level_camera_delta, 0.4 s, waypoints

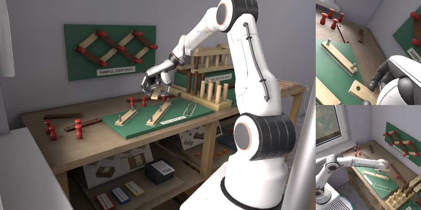R -1 358 1127, -2 100 1, -99 -3 12, 12, tips 24 43 155, 25 89 156, 9 64 89, -14 61 79, -31 60 72. Base. Camera 444, 1 34 94, 100 -3 0

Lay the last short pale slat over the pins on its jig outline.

R657518490499520499488t502521491i504479489m500500500r500500500l501500500
